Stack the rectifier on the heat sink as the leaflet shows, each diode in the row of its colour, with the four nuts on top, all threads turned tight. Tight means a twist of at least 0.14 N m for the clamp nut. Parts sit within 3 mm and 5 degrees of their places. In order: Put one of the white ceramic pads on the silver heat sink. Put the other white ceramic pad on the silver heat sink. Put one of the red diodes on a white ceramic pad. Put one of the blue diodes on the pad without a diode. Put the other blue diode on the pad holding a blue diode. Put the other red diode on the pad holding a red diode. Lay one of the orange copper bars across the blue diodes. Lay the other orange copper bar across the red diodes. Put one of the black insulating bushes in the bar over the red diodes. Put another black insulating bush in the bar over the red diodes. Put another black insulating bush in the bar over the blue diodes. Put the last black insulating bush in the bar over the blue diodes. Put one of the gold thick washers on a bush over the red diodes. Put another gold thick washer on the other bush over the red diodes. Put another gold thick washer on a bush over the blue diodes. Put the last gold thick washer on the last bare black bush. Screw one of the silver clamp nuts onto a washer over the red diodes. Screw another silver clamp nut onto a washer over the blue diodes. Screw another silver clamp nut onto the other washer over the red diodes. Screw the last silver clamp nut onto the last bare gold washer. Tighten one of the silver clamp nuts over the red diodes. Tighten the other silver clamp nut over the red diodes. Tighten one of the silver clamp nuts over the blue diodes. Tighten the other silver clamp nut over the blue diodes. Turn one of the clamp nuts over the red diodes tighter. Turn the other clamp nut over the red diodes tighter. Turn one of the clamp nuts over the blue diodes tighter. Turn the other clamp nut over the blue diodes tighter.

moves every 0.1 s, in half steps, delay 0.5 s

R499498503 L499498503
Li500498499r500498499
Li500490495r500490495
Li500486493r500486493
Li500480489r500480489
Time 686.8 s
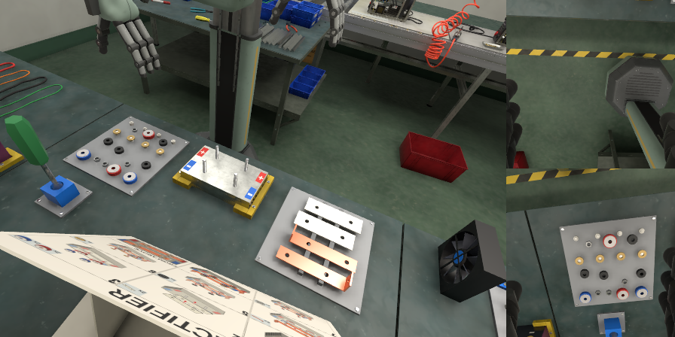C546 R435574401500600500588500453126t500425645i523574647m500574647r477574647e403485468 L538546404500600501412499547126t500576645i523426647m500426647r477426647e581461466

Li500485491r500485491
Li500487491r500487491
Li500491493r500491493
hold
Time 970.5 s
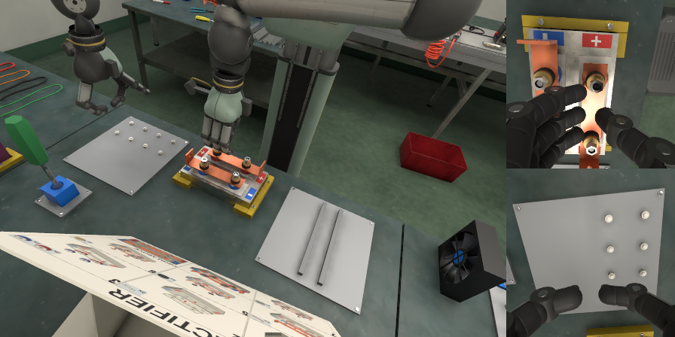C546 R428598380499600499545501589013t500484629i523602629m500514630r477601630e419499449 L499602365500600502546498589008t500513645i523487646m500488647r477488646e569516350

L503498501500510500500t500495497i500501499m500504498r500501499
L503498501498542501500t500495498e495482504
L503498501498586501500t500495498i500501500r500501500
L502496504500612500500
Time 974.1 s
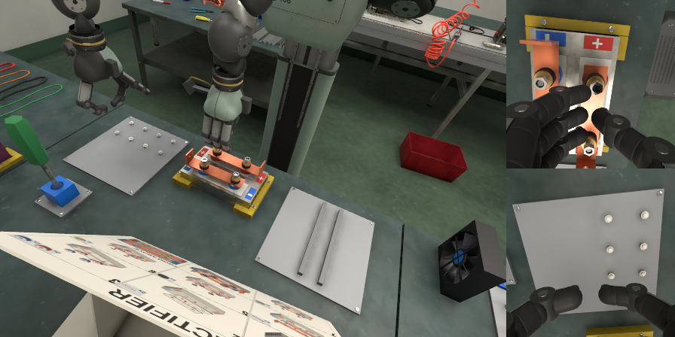C546 R428598380499600499545501589013t500484629i523602629m500514630r477601630e419499449 L499601365500600501544499590006t500512644i523489646m500489646r477490646e555474378

L504488498500392500500e543548432
L506488498500380500500e536548441
L504490500502384499500e521538463
L503494503502382499500e512532473
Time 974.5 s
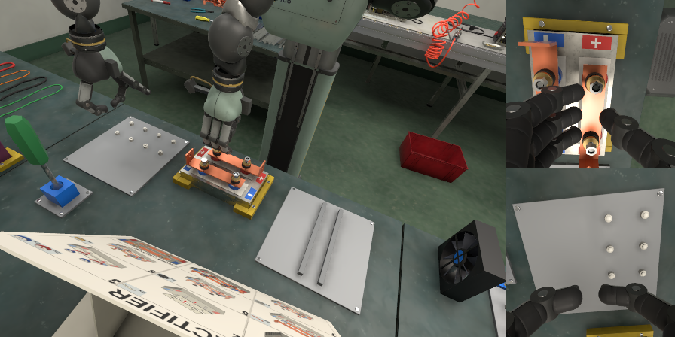C546 R428598380499600499545501589013t500484629i523602629m500514630r477601630e419499449 L499602365500600502545499589015t500517644i523485646m500484646r477485646e555474378

L502498504500384500500
L503500503500384500500
L505500502500382500500
L503500501500384500500
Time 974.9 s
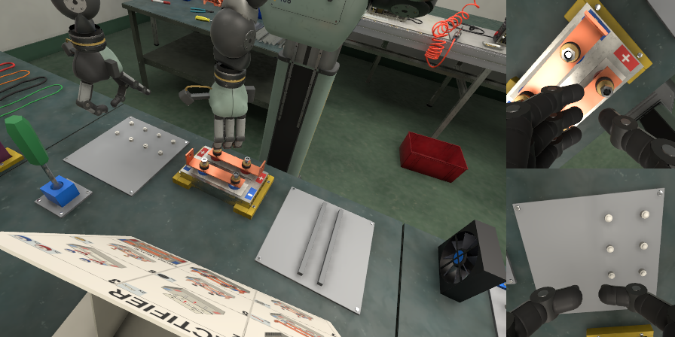C546 R428598380499600499545501589013t500484629i523602629m500514630r477601630e419499449 L499599365499600501475499597014t500517644i523485646m500485646r477485646e563482365

L502500504500384500500e498528490
L502498504500380500500
L503496501500380500500e499522492
L503498501502384499500e496518495
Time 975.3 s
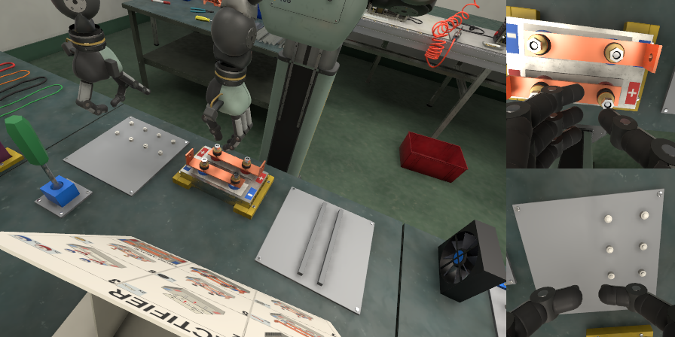C546 R428598380499600499545501589013t500484629i523602629m500514630r477601630e419499449 L499599366498600500405499530014t500517644i523485646m500485646r477485646e566489359

L503500501502384499500
L503500501500384500500
L503498501500382500500e493512499
L501500502500384500500e493498503
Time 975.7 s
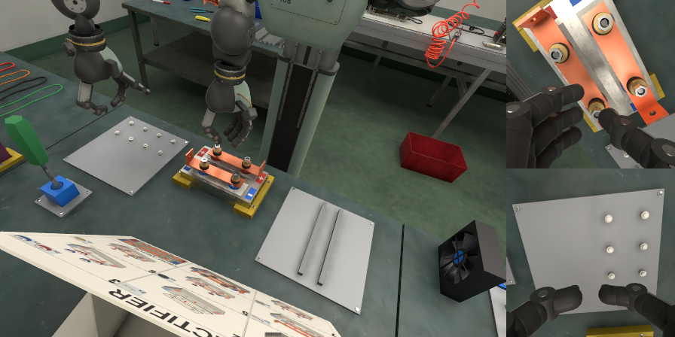C546 R428598380499600499545501589013t500484629i523602629m500514630r477601630e419499449 L499599366499600498412499453013t500517644i523485646m500485646r477485646e567495356

L501498502500384500500e493496505
L503498501500384500500e496504502
L502498499500382500500e499508498
L504500498500380500500e499504498
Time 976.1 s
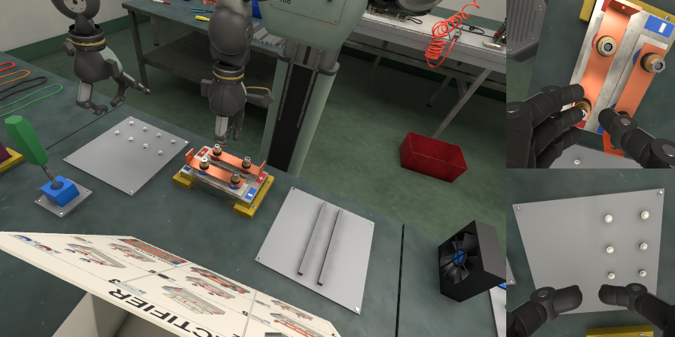C546 R428598380499600499545501589013t500484629i523602629m500514630r477601630e419499449 L499599366501600499482499402013t500517644i523485646m500485646r477485646e567501354

L504498498500382500500e501506497
L503498501501384502500e502500499
L503498501501382502500
L504498500500380500500e505522491
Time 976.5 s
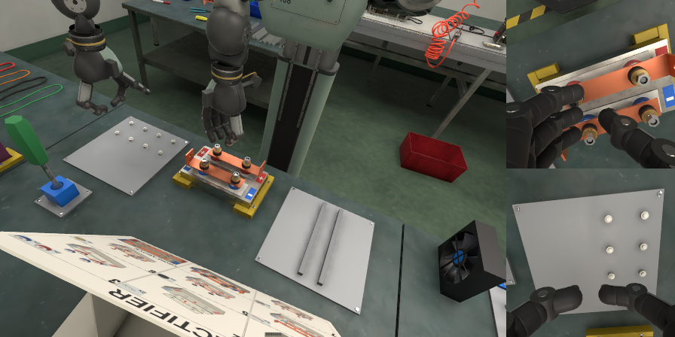C546 R428598380499600499545501589013t500484629i523602629m500514630r477601630e419499449 L499599366502600500564499423013t500517644i523485646m500485646r477485646e566500355

L504502500502400499500
L503506501500430500500
L503508501500450500500
L503508501500456500500
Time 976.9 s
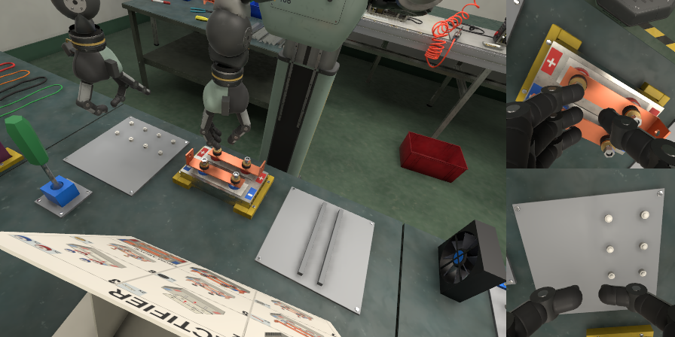C546 R428598380499600499545501589013t500484629i523602629m500514630r477601630e419499449 L499599365501600501599499513013t500517644i523485646m500485646r477485646e567501355

L501508502500456500500e502542490
L503508501500464500500t500498500i500502500m500503500r500502500e503570488
L506504499t500496500i500504500m500504500r500504500e503552492
Lm500504500e501520497
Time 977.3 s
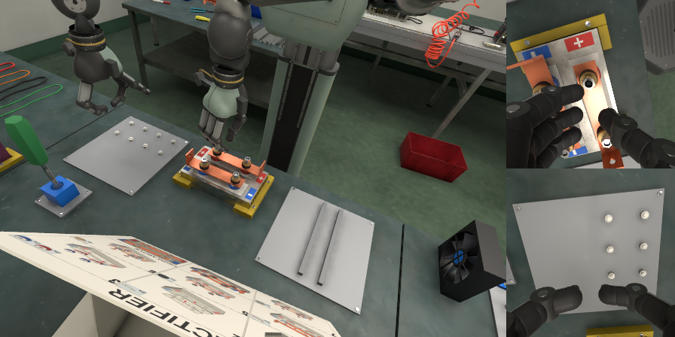C546 R428598380499600499545501589013t500484629i523602629m500514630r477601630e419499449 L499600365500600502572498569013t500517644i523485646m500485646r477485646e568505353

Lt500496500i500504500m500505500r500504500
Lt500496500i500504500m500505500r500504500
Li500504500m500505500r500504500
Lt500496500i500504500m500505500r500504500
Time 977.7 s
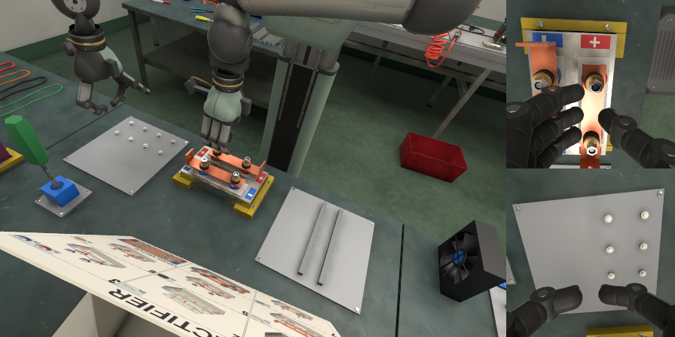C546 R428598380499600499545501589013t500484629i523602629m500514630r477601630e419499449 L499602365500600502546498589012t500516644i523486646m500487646r477486646e569515351

L503498501500502500500t500496500i500504500r500504500
L503498501500506500500i500504500r500504500e498492501
L503498503498530501500t500499500i500501500r500501500e495480504
L502498504498574501500t500497499i500501500m500504499r500501500
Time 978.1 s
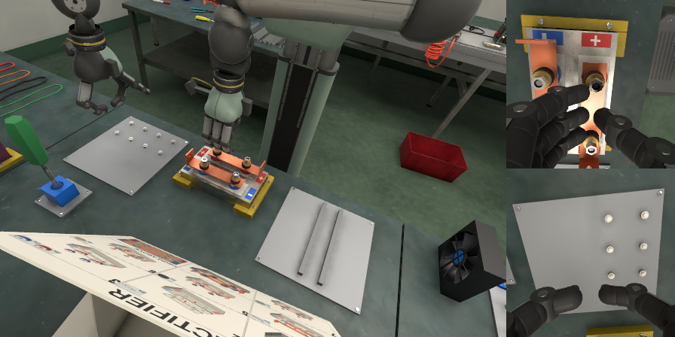C546 R428598380499600499545501589013t500484629i523602629m500514630r477601630e419499449 L499602365500600502546498589002t500511644i523490646m500492647r477491646e569517350

L501498502500606500500
L501498502500616500500
L501498502500618500500t500497499e491474508
L503498501500616500500i500501499r500501499
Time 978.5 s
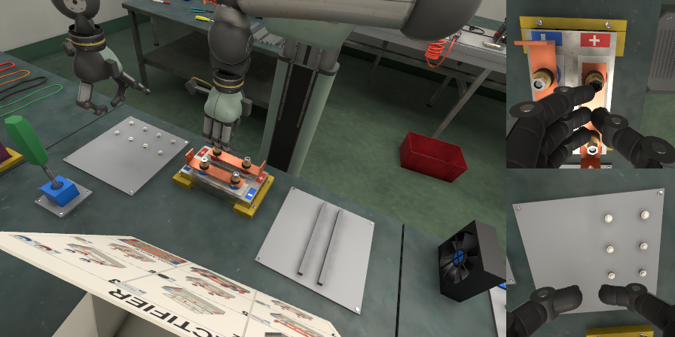C546 R428598380499600499545501589013t500484629i523602629m500514630r477601630e419499449 L499602365500600502548498588000t500509645i523494646m500494647r477495646e569516350

L503498501500618500500e493470509
L503498503500614500500t500497499
L503498503500614500500
L503498503500616500500e492470512
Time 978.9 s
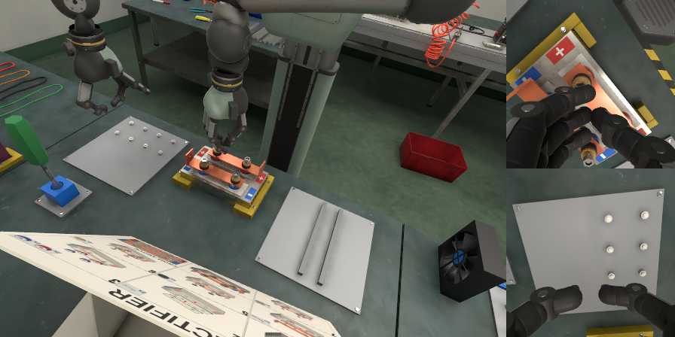C546 R428598380499600499545501589013t500484629i523602629m500514630r477601630e419499449 L499602366501600501597499526000t500509645i523495646m500494648r477495646e568512352

L503498501500618500500
L503498501500618500500
L503498503500616500500
L505498502500616500500e496466515
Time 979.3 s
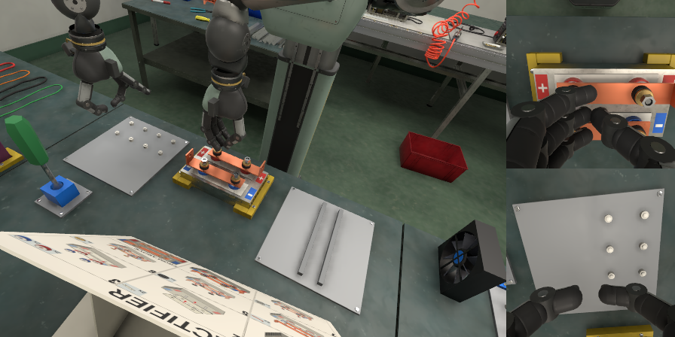C546 R428598380499600499545501589013t500484629i523602629m500514630r477601630e419499449 L499601366502600500581498441000t500509645i523496645m500494648r477496646e566505354

L503498501501618502500
L503498501501618502500
L504498500498618501500
L502498499498618501500e491470519
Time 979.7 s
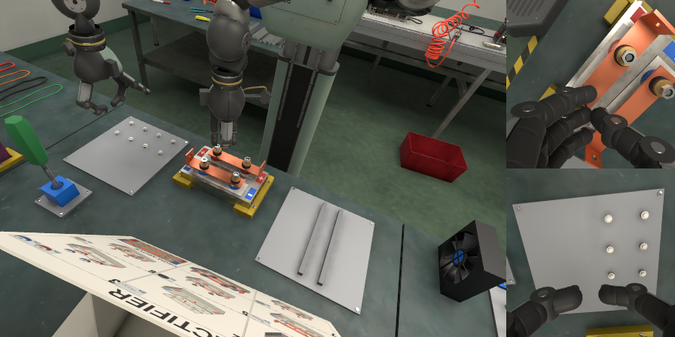C546 R428598380499600499545501589013t500484629i523602629m500514630r477601630e419499449 L499602366502600499505499400000t500508645i523496645m500494648r477496645e565499356

L503498501500616500500
L503498501500616500500
L503498501498614501500e488474523
L502498499499616503500
